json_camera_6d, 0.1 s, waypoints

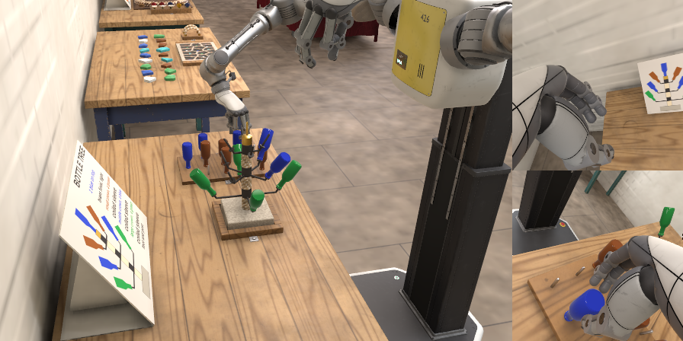R -64 -131 1722, -1 88 48, 68 36 -64, 39, tips 14 23 134, 25 79 135, 7 78 135, -11 43 71. L 108 -196 842, -12 80 59, 79 -29 54, 39, tips 14 -23 134, 26 -78 136, 7 -78 136, -11 -43 71. Base. Camera 1577, 1 -88 -48
{"right": {"position": [-0.064, -0.131, 1.722], "rotation": [0.730, -0.322, 0.603, 0.683, 0.357, -0.637], "gripper": 0.039, "thumb": [0.014, 0.023, 0.134], "index": [0.025, 0.079, 0.135], "middle": [0.007, 0.078, 0.135], "ring": [-0.011, 0.043, 0.071]}, "left": {"position": [0.108, -0.196, 0.842], "rotation": [-0.604, -0.531, 0.593, 0.788, -0.287, 0.545], "gripper": 0.039, "thumb": [0.014, -0.023, 0.134], "index": [0.026, -0.078, 0.136], "middle": [0.007, -0.078, 0.136], "ring": [-0.011, -0.043, 0.071]}, "base": [0.000, 0.000, 0.000]}

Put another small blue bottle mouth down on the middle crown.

{"right": {"position": [-0.064, -0.121, 1.727], "rotation": [0.730, -0.319, 0.605, 0.683, 0.360, -0.635], "gripper": 0.031, "thumb": [0.015, 0.028, 0.134], "index": [0.025, 0.074, 0.135], "middle": [0.007, 0.073, 0.135], "ring": [-0.011, 0.043, 0.070]}, "left": {"position": [0.109, -0.197, 0.842], "rotation": [-0.604, -0.532, 0.593, 0.788, -0.287, 0.545], "gripper": 0.040, "thumb": [0.014, -0.022, 0.134], "index": [0.025, -0.079, 0.136], "middle": [0.007, -0.078, 0.135], "ring": [-0.011, -0.044, 0.071]}, "base": [0.000, 0.000, 0.000]}
